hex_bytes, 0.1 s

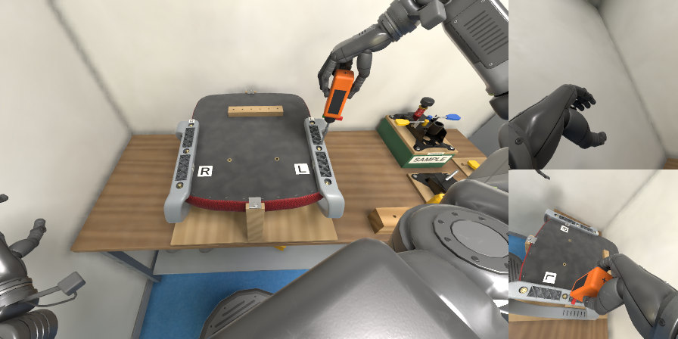R 206 252 458, 0 100 -5, -95 2 32, 36, tips 15 20 124, 24 71 125, 6 72 125, -10 43 56, -22 41 51. L -464 358 184, -40 29 87, 35 93 -15, 60, tips 15 -9 124, 21 -84 125, 4 -84 125, -13 -85 121, -28 -87 109. Base. Head -29 50. Camera 710, 0 77 64, 100 0 0

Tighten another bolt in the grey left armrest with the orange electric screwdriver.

7F5803825800800800C7D8008008008008008008008008008008008008008008008008008008008008005FE800800800800800800800800800800800800800800800800800800800800
